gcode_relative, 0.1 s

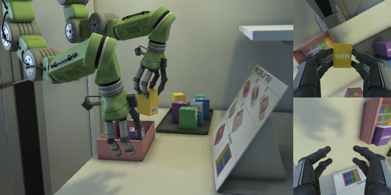R 490 -385 106, 15 27 -95, -2 96 27, 56, tips 19 -36 146, 18 36 147, -18 37 147, -18 -36 146. L 466 -48 176, -22 13 -97, 48 88 1, 41, tips 18 29 146, 18 -28 146, -18 -28 146, -18 29 146. Base. Camera 745 -1184 405, -24 95 -21, 97 24 -2

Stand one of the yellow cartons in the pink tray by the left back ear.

T1 G91 G1 X0.0 Y0.0 Z0.0 A0.0 B0.0 C0.0 S56.0
T2 G91 G1 X-3.5 Y-10.1 Z-3.7 A0.2 B0.0 C7.6 S26.4
